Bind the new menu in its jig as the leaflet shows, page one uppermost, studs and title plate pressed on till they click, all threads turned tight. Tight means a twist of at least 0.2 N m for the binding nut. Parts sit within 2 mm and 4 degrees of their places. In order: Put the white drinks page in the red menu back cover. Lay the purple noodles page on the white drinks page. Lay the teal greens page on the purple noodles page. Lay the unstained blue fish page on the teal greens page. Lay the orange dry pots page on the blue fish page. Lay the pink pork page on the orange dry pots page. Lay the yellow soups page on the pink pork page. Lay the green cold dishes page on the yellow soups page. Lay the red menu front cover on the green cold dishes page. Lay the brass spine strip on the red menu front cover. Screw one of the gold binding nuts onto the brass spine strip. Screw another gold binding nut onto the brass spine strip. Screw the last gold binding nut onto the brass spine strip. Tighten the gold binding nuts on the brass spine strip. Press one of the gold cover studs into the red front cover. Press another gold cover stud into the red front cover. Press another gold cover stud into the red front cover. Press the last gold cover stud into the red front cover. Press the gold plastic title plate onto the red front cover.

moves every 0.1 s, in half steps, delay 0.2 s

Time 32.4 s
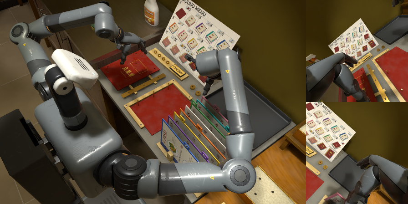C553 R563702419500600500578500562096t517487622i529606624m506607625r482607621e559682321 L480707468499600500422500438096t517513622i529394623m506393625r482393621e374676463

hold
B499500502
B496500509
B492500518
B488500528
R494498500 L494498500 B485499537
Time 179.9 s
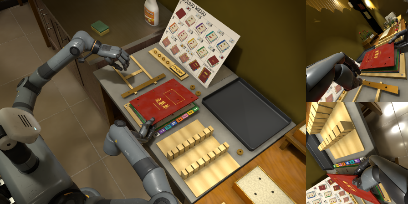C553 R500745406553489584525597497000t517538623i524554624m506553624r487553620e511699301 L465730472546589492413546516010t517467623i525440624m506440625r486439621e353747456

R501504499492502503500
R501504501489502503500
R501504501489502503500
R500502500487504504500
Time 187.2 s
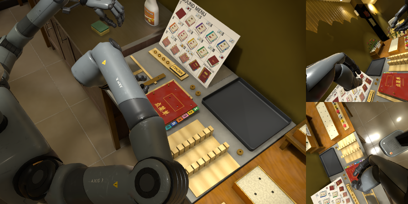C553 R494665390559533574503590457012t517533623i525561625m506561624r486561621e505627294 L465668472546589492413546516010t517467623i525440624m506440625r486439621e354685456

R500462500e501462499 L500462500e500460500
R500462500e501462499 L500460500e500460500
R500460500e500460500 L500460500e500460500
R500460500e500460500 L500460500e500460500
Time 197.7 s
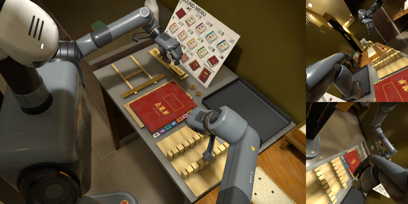C553 R541694363532592524427507569012t517533623i525561625m506561624r486561621e521638255 L522712459533588467438547563020t517479607i526428609m506456575r487460566e418686448

R502558535527526532500 L452576549504498504500
R500558537526528534500 L451576541509498508500
R499558535527528532500 L448576533511498511500e483494500
R497560534527526532500 L445576519517496520500
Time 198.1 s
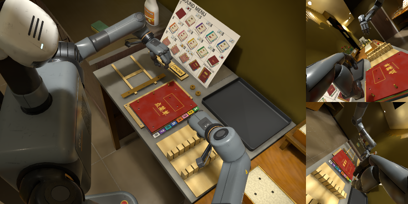C553 R540706372514592537446476580012t517533623i525561625m506561624r486561621e519654256 L511728469532590469436545563020t517479607i526428609m506456575r487460566e417688446

R497560534527526532500 L441576506524496527500
R496560535526528531500 L442572499527496527500
R496558533524526529500 L445568496527494527500
R497546525519520524500 L456556496523494522500
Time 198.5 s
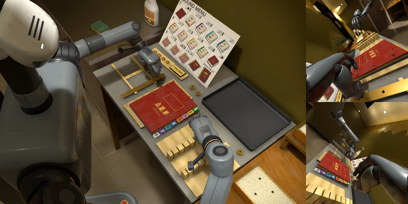C553 R539719380500585553472449582012t517533623i525561625m506561624r486561621e512674259 L498745473518597482430525567020t517479607i526428609m506456575r487460566e412687445

R499530518514516517500 L470540496516496515500
R500514511 L484520499509500508500
L496506499
R500500500
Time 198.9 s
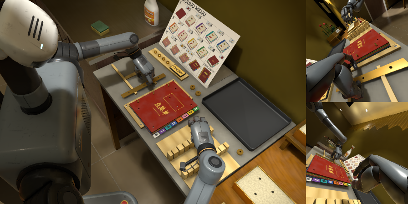C553 R538727386495577564494436577012t517533623i525561625m506561624r486561621e503689264 L489756473504600497426505567020t517479607i526428609m506456575r487460566e405686443

R500500500500500500500
hold
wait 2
L499514499
L499526496
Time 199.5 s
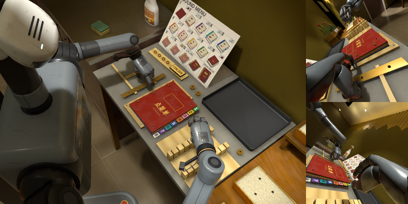C553 R539727386495577564494436577012t517533623i525561625m506561624r486561621e502690264 L489756473504600498426504567020t517479607i526428609m506456575r487460566e404686443

L499528496500500503500
L500522497
L500518500500500500500
L500516500
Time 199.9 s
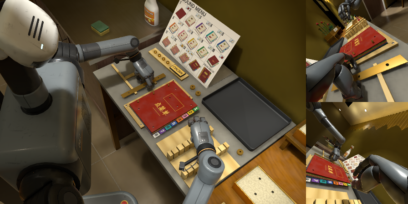C553 R539727386495577564494436577012t517533623i525561625m506561624r486561621e502690264 L489761473503600498426504567020t517479607i526428609m506456575r487460566e405687442

R499500499 L500510500
hold
hold
hold
